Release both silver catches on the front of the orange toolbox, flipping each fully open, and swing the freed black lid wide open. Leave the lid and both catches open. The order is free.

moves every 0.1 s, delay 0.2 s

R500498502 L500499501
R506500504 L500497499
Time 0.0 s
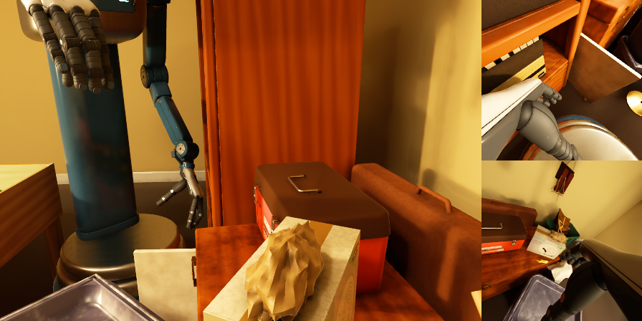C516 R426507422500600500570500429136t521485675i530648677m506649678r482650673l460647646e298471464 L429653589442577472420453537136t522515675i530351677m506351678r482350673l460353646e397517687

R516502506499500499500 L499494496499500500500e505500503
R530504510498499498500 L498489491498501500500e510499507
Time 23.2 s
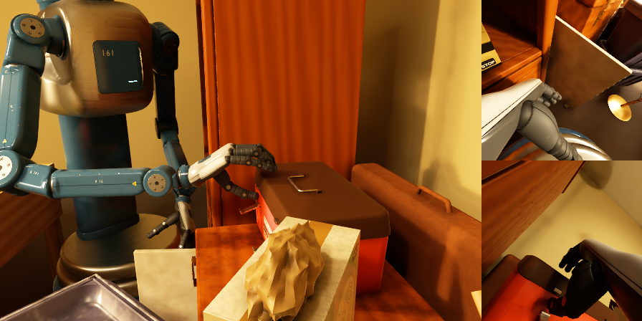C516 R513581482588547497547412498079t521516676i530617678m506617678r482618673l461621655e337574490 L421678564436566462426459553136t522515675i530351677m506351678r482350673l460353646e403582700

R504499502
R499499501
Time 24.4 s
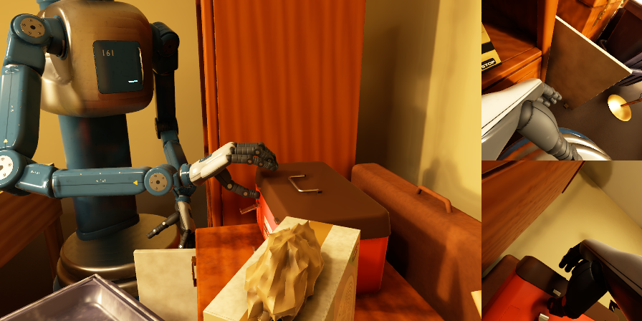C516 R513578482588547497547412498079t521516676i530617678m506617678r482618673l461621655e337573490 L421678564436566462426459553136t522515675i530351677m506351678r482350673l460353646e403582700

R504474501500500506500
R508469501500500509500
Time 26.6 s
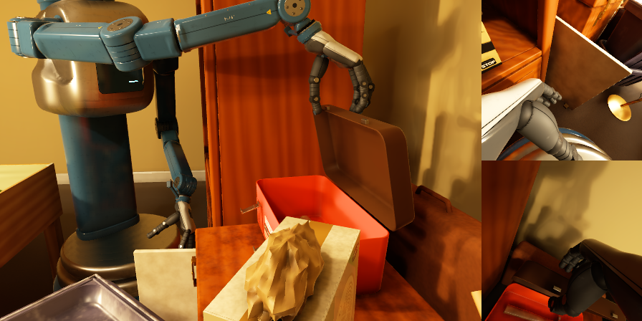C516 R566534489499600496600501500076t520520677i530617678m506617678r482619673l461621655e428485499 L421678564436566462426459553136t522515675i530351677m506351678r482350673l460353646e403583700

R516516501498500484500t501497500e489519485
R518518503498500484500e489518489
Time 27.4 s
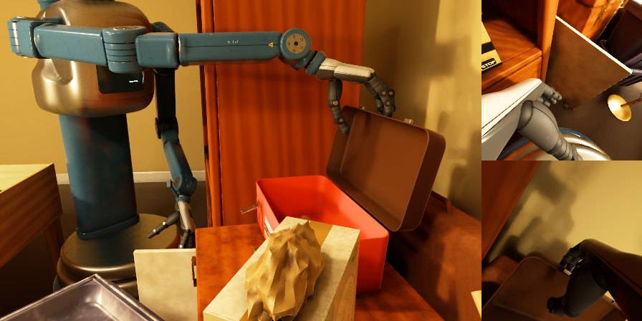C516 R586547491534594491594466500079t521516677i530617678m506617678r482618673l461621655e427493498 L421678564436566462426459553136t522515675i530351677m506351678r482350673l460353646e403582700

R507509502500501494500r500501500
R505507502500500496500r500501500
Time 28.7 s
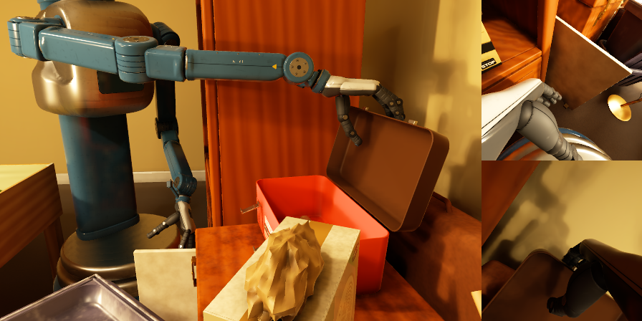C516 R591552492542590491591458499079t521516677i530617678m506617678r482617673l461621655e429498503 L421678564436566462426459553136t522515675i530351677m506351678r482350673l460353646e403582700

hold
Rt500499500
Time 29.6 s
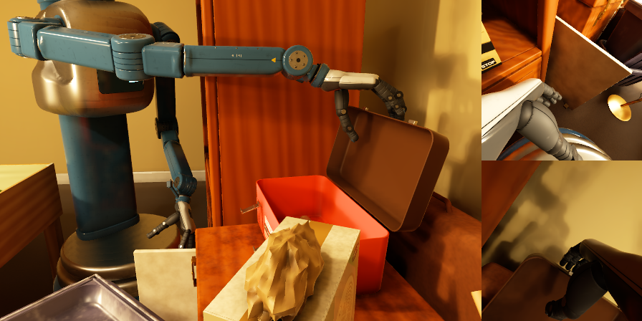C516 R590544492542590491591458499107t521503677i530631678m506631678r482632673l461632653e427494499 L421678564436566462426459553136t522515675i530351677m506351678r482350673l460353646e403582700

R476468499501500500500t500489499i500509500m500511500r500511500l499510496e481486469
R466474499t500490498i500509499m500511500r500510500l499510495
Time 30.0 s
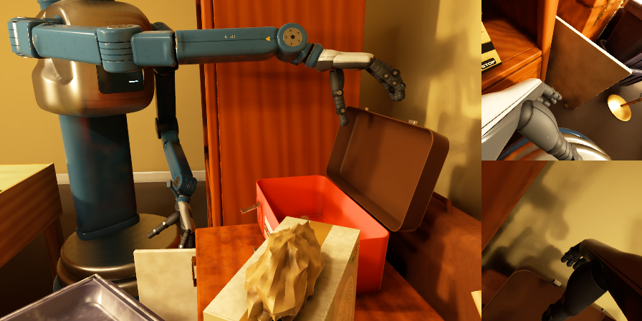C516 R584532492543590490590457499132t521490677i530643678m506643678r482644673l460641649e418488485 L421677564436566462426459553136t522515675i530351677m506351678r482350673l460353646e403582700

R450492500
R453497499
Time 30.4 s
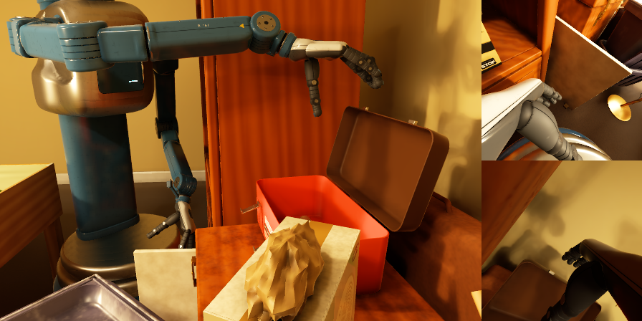C516 R565526491544589490590456499136t521484675i530649677m506649678r482649673l460647646e402490469 L421678564436566462426459553136t522515675i530351677m506351678r482350673l460353646e403582700

R479500501
R489500501
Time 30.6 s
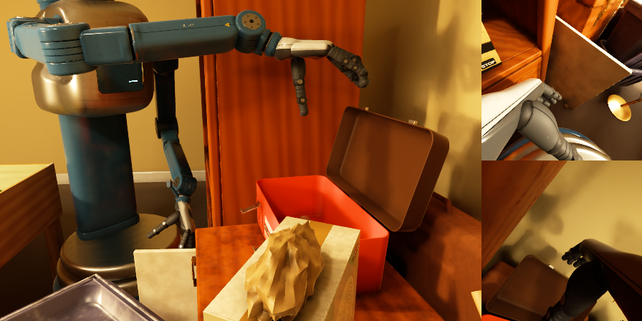C516 R556526490544589490590456499136t521484675i530649677m506649678r482649673l460647646e396491464 L421678564436566462426459553136t522515675i530351677m506351678r482350673l460353646e403582700

hold
hold
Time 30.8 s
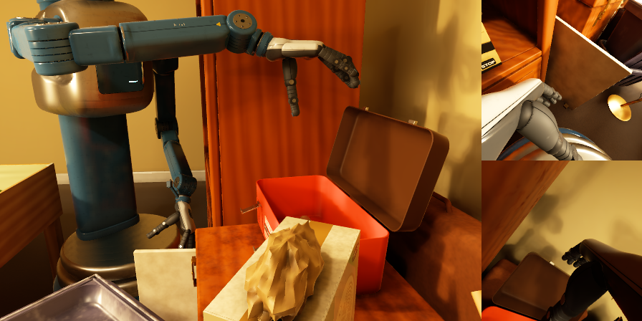C516 R553526491543590491590457499136t521484675i530649677m506649678r482649673l460647646e394491463 L421677564436566462426459553136t522515675i530351677m506351678r482350673l460353646e403583700

hold
hold
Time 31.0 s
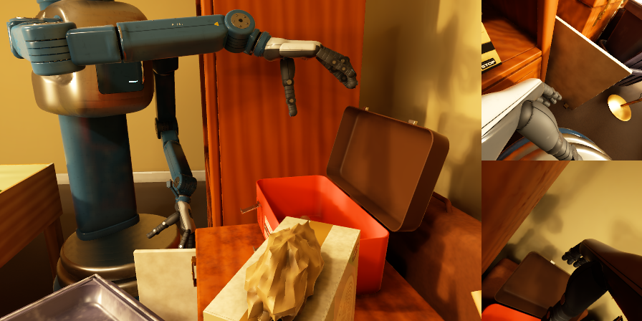C516 R553526490543590491590457499136t521484675i530649677m506649678r482649673l460647646e394490463 L421678564436566462426459553136t522515675i530351677m506351678r482350673l460353646e403583700

hold
hold
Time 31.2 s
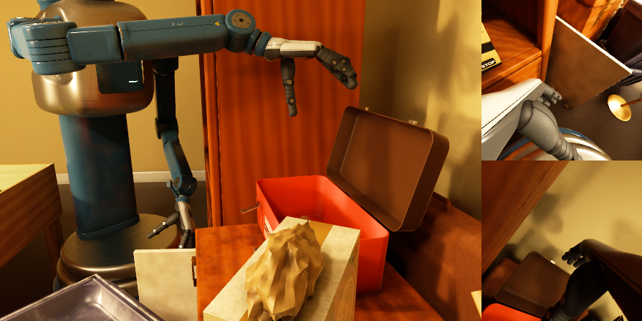C516 R553526490542590491591458499136t521484675i530649677m506649678r482650673l460647646e394490463 L421678564436566462426459553136t522515675i530351677m506351678r482350673l460353646e403583700

R500499500
hold
hold
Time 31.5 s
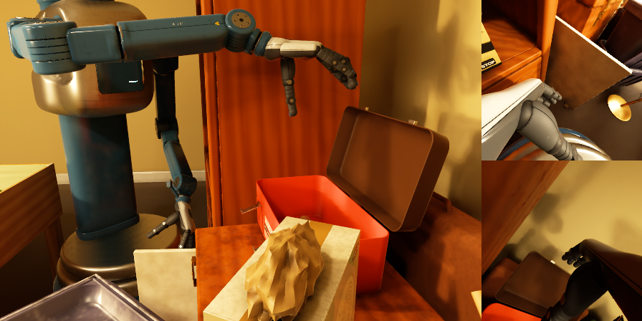C516 R553526490542590491591458499136t521484675i530649677m506649678r482650673l460647646e394490463 L421678564436566462426459553136t522515675i530351677m506351678r482350673l460353646e403583700

hold
hold
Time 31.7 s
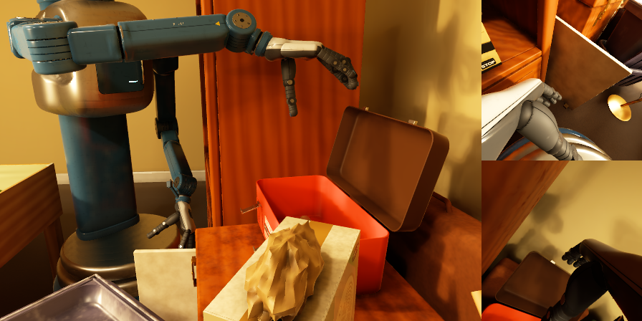C516 R553527490542590491591458499136t521484675i530649677m506649678r482650673l460647646e394490463 L421678564436566462426459553136t522515675i530351677m506351678r482350673l460353646e403583700

hold
hold
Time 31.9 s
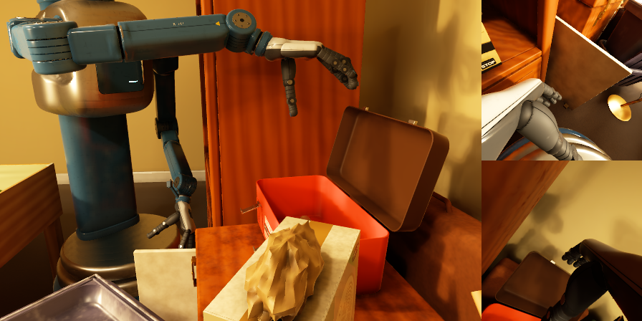C516 R553527490542590491591458499136t521484675i530649677m506649678r482649673l460647646e394490463 L421678564436566462426459553136t522515675i530351677m506351678r482350673l460353646e403583700

hold
hold
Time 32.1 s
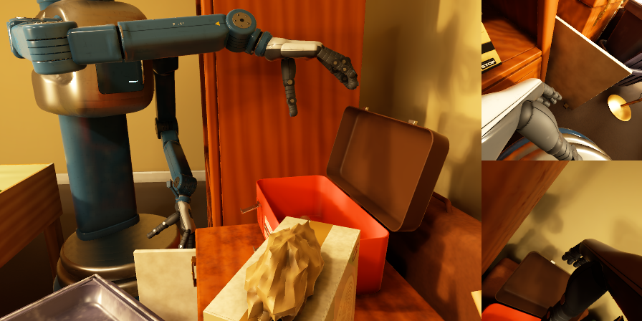C516 R553527490542590491591458499136t521484675i530649677m506649678r482650673l460647646e394490463 L421678564436566462426459553136t522515675i530351677m506351678r482350673l460353646e403583700

hold
hold
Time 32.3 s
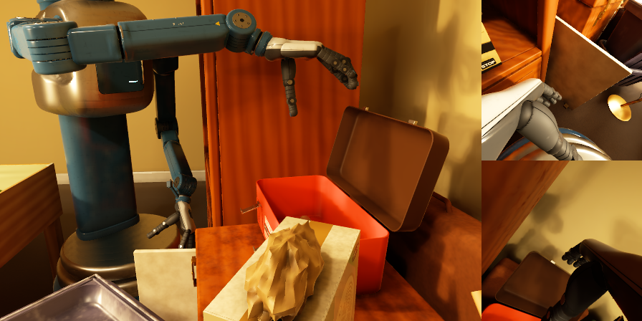C516 R553527490542590491591458499136t521484675i530649677m506649678r482650673l460647646e394490463 L421678564436566462426459553136t522515675i530351677m506351678r482350673l460353646e403583700

done
